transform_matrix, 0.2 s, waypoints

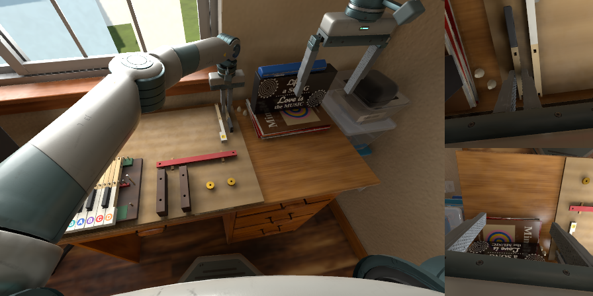R 527 -310 281, 0 0 -100, 0 100 0, 128. L 751 -76 37, 0 0 -100, -10 100 0, 12. Base. Camera 131 -9 575, 60 -5 -79, -8 -100 0
right matrix: -1.000 0.000 -0.002 0.527 0.000 1.000 0.001 -0.310 0.002 0.001 -1.000 0.281; gripper: 0.128
left matrix: -0.995 -0.099 -0.002 0.751 -0.099 0.995 -0.003 -0.076 0.002 -0.003 -1.000 0.037; gripper: 0.012
base: 0.000 0.000 0.000

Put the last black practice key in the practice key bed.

left matrix: -0.995 -0.099 -0.003 0.750 -0.099 0.995 -0.004 -0.074 0.003 -0.004 -1.000 0.056; gripper: 0.008
